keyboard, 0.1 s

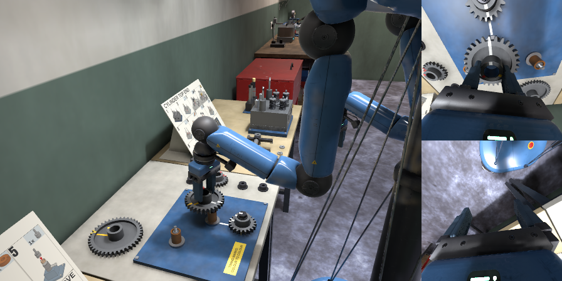R 460 589 1124, 0 100 0, -76 0 -65, 94. L -41 582 835, -5 100 5, -65 0 -76, 46. Base. Camera 697, -2 43 90, 100 4 0

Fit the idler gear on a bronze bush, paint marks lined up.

L> d6 s5 x9
